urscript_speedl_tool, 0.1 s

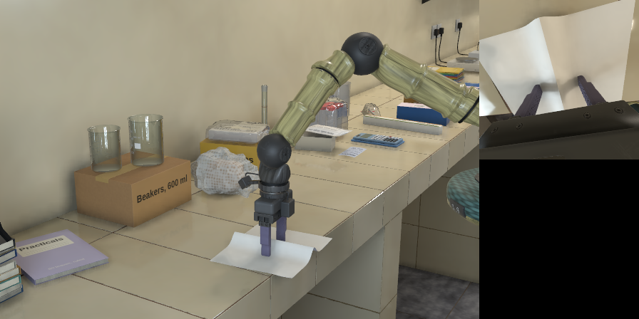R 72 625 1417, 0 100 0, 46 0 89, 70. Camera 638, 0 28 96, 100 1 0

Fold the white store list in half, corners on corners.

speedl(in_tool([-0.003, -0.001, 0.000, 0.00, 0.00, 0.00]), a=5)
rq_move(92)
